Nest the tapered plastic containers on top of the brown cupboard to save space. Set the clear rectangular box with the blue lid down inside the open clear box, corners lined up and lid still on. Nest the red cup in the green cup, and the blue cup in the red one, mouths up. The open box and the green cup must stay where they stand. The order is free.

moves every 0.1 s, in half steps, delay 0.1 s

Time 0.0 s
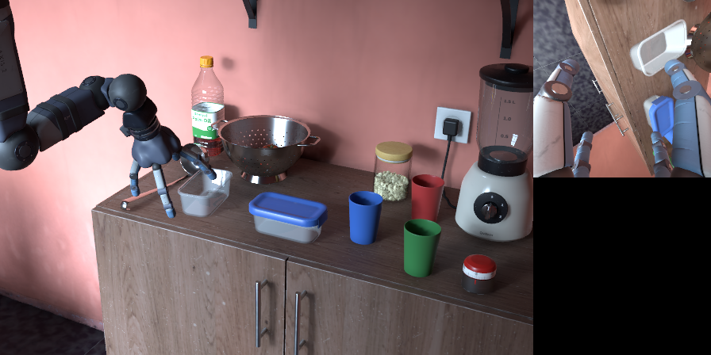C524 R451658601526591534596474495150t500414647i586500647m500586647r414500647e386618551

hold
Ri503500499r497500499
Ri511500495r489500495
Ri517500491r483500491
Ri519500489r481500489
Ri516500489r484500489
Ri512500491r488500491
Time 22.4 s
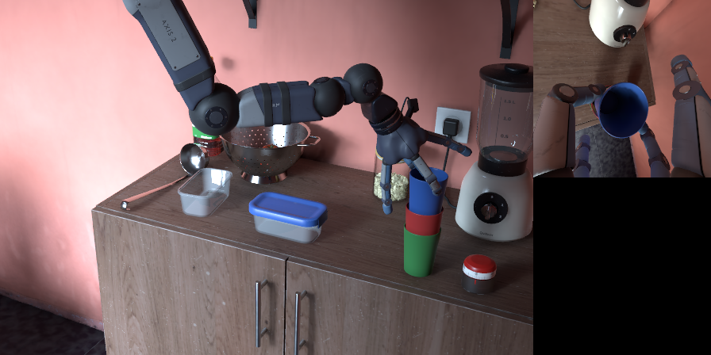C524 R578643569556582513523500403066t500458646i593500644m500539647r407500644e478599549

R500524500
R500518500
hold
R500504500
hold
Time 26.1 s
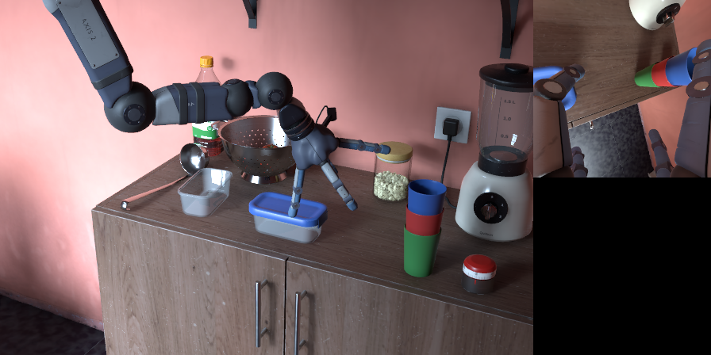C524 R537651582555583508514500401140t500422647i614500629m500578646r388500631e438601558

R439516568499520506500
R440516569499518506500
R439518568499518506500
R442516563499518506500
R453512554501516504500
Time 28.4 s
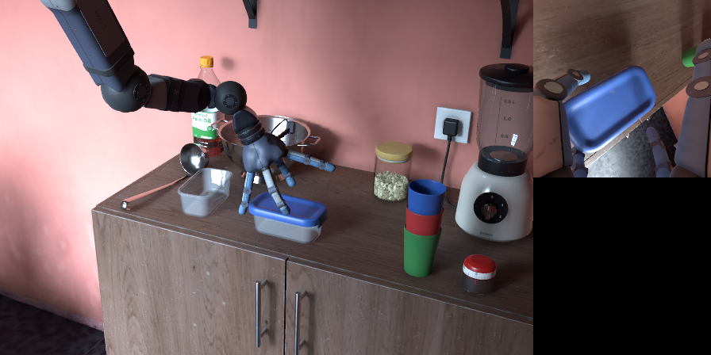C524 R513671609550586494488499401121t500432647i614500629m500569646r388500632e434598576

R500522500501498502500t500505500m500489500
Rt500506500m500495500
Rt500507500m500500501
Rt500497500m500497500
Rt500499500i498500502m500490500r498500498
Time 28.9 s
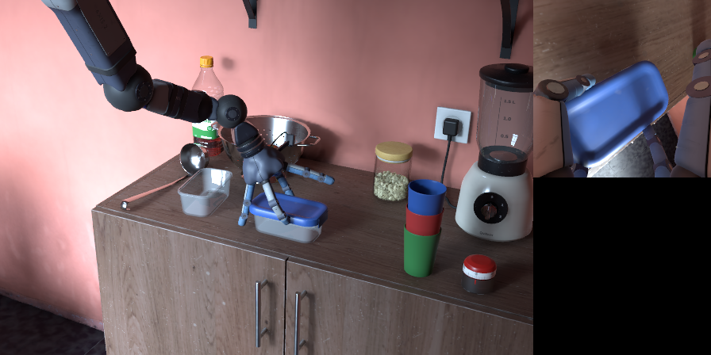C524 R512677610549587495489500401103t500440647i614500629m500560647r388500632e435598576

Rt500503500i495500505m500484499r502500501
Rt500508500i494500505r505500504
Rt500511500i494500505m500485499r506500504
Rt500512500i494500505r504500503
Ri494500505m499486498r503500502
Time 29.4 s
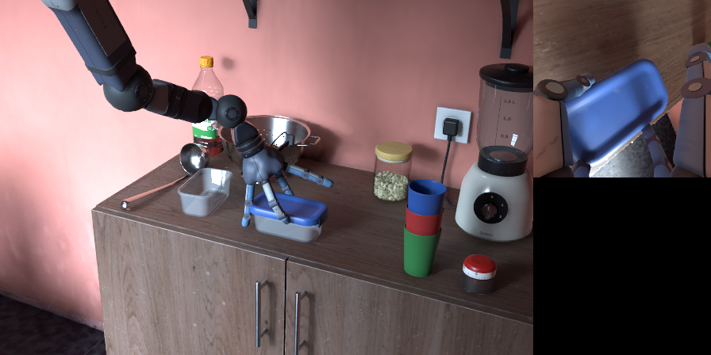C524 R512677610549587494489500401100t500438647i608500635m501554647r396500638e435598576

Ri502500498r495500496
Ri502500498r495499497
Ri502500498
Rt500510500r495499496
Ri502500498r495500496
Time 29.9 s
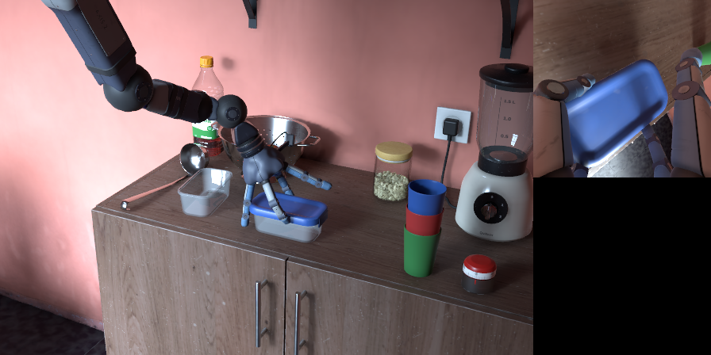C524 R512677610549587495489500401100t500439647i602500639m500555647r393500635e435598576

Ri502500498m500485499r497500498
Ri502500499r498500499
hold
hold
hold
R498472501500498500500
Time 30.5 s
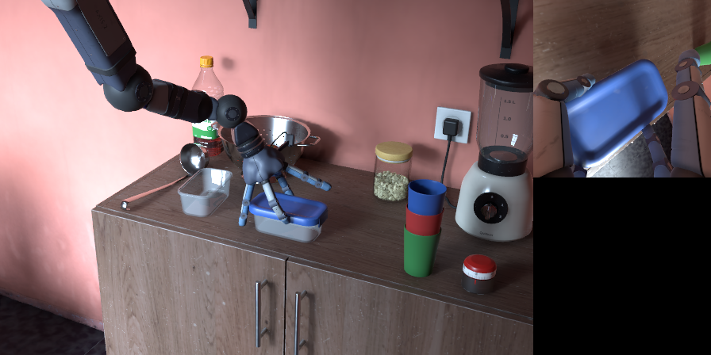C524 R512677610549587494489500401100t500439647i602500639m500555647r389500633e435598576

R497444502500492500500
R492430506499474498500
R485432507496456498500
R473440514495446496500
R464448525495446496500
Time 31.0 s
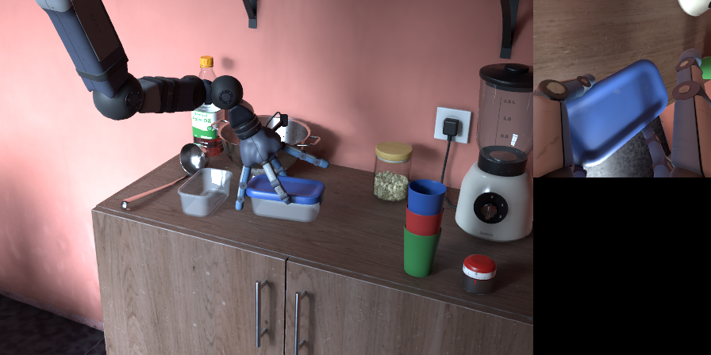C524 R510664611550587503508499400100t500439647i602500639m500555647r389500633e430601571

R453462534495446496500
R448474538496444495500
R443484537498444497500
R444490539498446497500
R443494541498446497500
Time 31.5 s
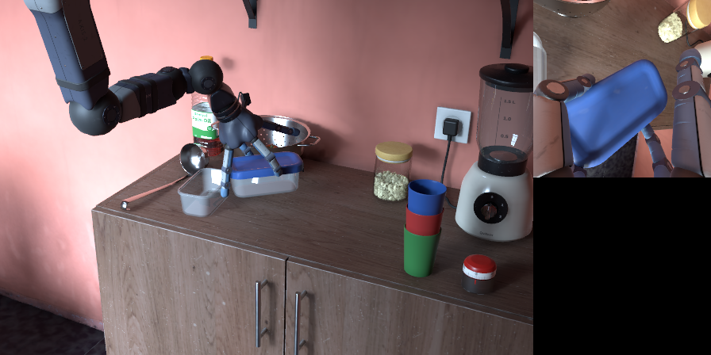C524 R496654621545585526560493420100t500439647i602500639m500555647r389500633e420605559

R442494543499444496500
R441494541499444496500
R441494541500446497500
R442496543502446496500
R442498543502444496500
